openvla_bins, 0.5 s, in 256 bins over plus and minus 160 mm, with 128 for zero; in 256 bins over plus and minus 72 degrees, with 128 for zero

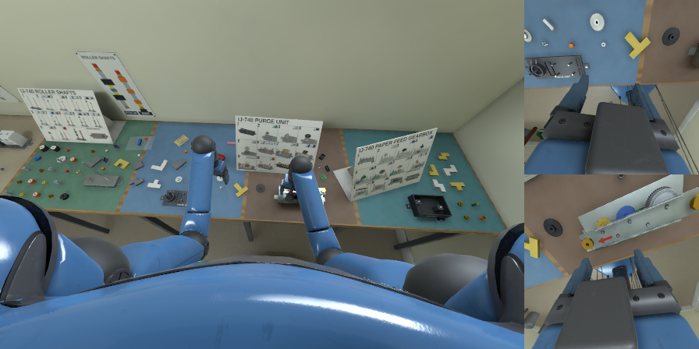R 133 82 854, 0 50 87, 97 20 -11, 78. L -196 16 832, 0 50 87, 96 25 -14, 80. Base. Camera 1726, 0 -50 -87

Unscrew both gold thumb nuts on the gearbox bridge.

142 122 128 128 142 152 137 161 132 132 128 145 159 135 128 128 128
